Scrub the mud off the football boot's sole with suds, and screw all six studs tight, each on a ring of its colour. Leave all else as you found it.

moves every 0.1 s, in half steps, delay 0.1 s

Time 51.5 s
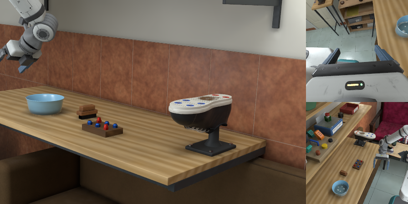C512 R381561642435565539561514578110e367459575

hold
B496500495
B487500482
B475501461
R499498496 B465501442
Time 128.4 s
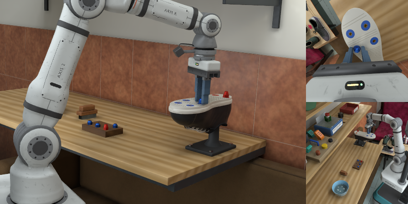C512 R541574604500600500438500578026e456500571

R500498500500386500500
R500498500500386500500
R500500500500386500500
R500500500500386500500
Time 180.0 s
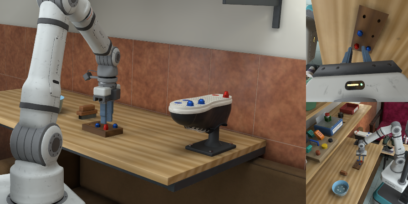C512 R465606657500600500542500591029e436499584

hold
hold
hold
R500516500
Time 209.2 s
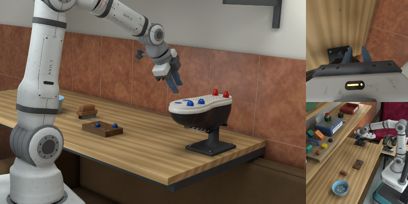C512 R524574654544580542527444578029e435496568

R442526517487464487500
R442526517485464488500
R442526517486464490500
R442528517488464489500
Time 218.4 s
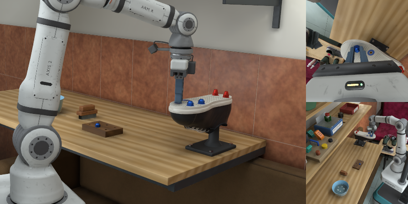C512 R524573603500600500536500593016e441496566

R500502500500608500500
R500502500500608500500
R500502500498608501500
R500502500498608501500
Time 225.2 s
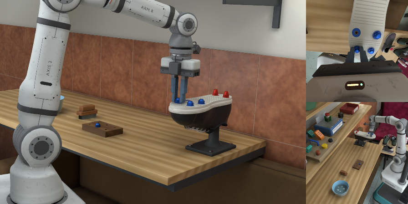C512 R524574603500600500577500436016e440496566

R499500498498542501500
hold
R499500498500502500500
hold
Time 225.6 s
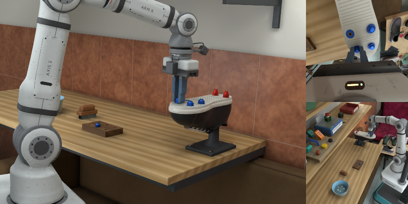C512 R524574603500600500563500423016e440496566

R499500498500498500510
R499500498500484500500
R499500498500462500500
R500500500500430500500
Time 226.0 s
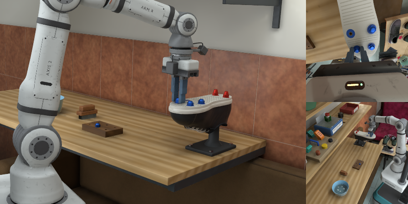C512 R523574603500600500572500431026e440496566

R500500500500402500500
R500500500500388500500
R500498500500386500500
R500498500500386500500
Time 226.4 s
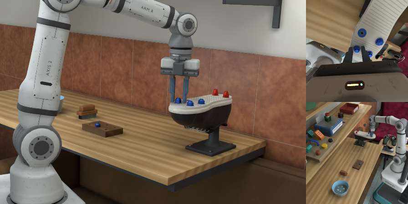C512 R523574603500600500600500500026e440496566

R500500500500386500500
R500500500500386500500
R500500500500384500500
R500500500500384500500
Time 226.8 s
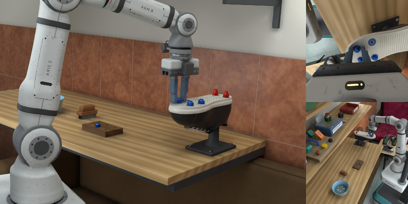C512 R524574603500600500567500574026e440496566

R500500500500386500500
R500500500501386502500
R500500500501386502500
R500500500500386500500
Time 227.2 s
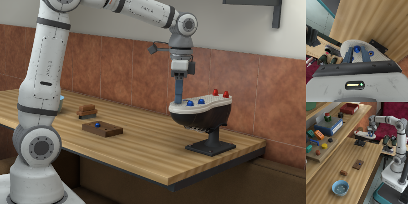C512 R524574603500600500490500600026e441496566

R500498500500386500500
R500498500500386500500
R500500500500386500500
R498500501502384499500
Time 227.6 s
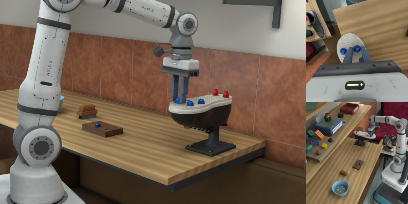C512 R524574603500600500420500560026e441496566

R500500500502384499500
R500500500500386500500
R500500500500386500500
R500500500500386500500
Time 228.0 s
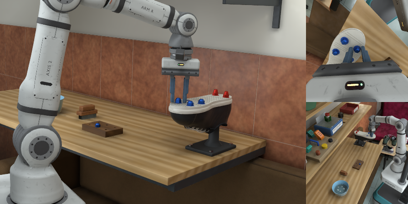C512 R523574603500600500402500480026e441496566

R499500498500386500500
R500500500500386500500
R500498500500392500474
R500498500500422500500
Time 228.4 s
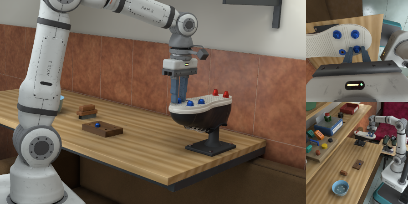C512 R523574603500600500447500415025e441496566

R500500500
R500500500500530500500
R500500500500582500500
R500500500500608500500
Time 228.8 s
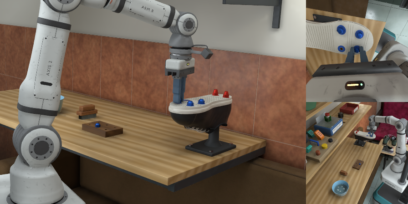C512 R523574603500600500437500422016e441496566

R500500500500614500500
R500500500500614500500
R500500500500614500500
R500500500500614500500
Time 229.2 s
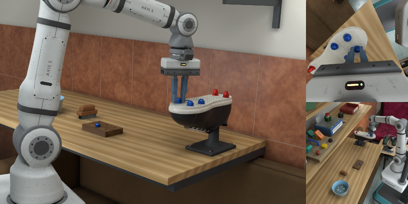C512 R523574603500600500400500494016e441496566

R500500500500614500500
R500500500498614501500
R500500500498614501500
R500500500500614500500
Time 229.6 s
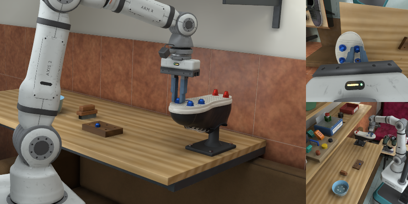C512 R523574603500600500428500569016e441496566

R500500500500614500500
R500500500500614500500
R500500500500614500500
R500500500500614500500
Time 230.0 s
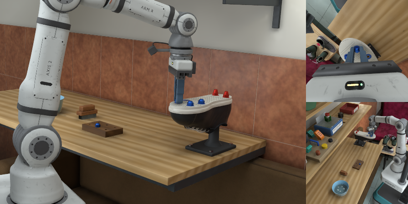C512 R523574603500600500503500600016e440496566

R500500500500614500500
R500500500500616500500
R500500500498616501500
R500500500498614501500
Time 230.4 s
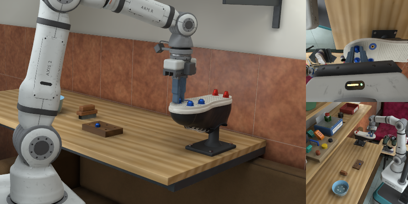C512 R523574603500600500576500565016e440496566

R500500500500614500500
R499500498500614500500
R499500498500614500500
R499500498500614500500
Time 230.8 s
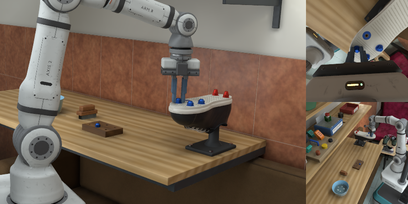C512 R523574603500600500599500488016e440496566

R499500498498610501500
R499500498498596501500
R499500498500574500500
R499500498500542500500
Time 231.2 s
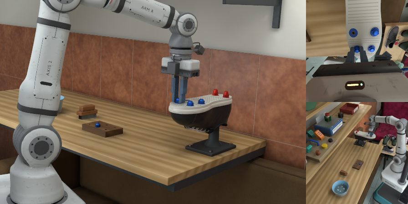C512 R523574603500600500569500427016e440496566

hold
hold
R499500498500500500500
R499500498498498501510
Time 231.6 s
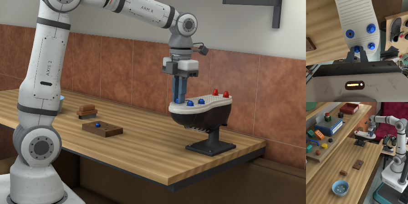C512 R523574603500600500563500423016e440496566

R499500498498484501500
R500500500500462500500
R500500500500430500500
R500500500500402500500
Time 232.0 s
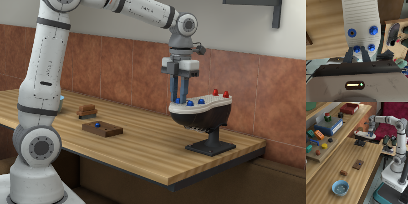C512 R523574603500600500582500443026e441496566

R500500500500388500500
R500500500500386500500
R500500500500386500500
R500500500501386502500
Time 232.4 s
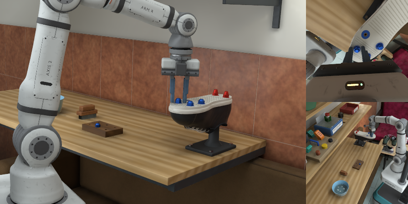C512 R523574603500600500598500521026e440496566

R500498500501386502500
R500498500500386500500
R500500500502386499500
R500500500500384500500
